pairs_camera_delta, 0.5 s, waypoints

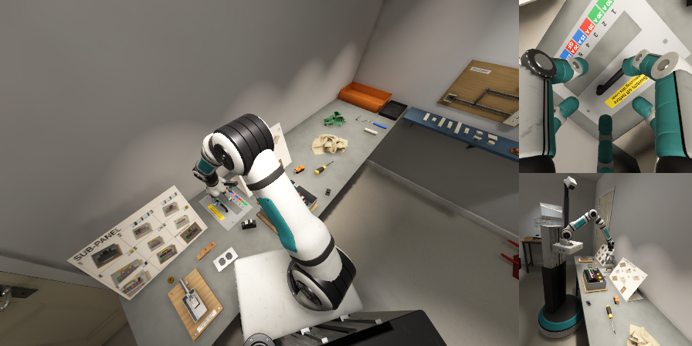R -194 117 917, 13 52 85, -81 55 -22, 68, tips 0 -42 146, 40 -13 147, 25 34 146, -25 34 147, -40 -13 146. Base. Camera 921, 0 -64 -77

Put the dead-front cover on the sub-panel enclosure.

position x=-27 y=+29 z=+39 rotation rx=-4.7 ry=-21.9 rz=-39.1 grip=-1 index index_x=+0 index_y=+0 index_z=+0 middle middle_x=+1 middle_y=+0 middle_z=+0 ring ring_x=+0 ring_y=+0 ring_z=+0 little little_x=+0 little_y=+0 little_z=+0 | base forward=+0 left=+0 turn_left=+0.0
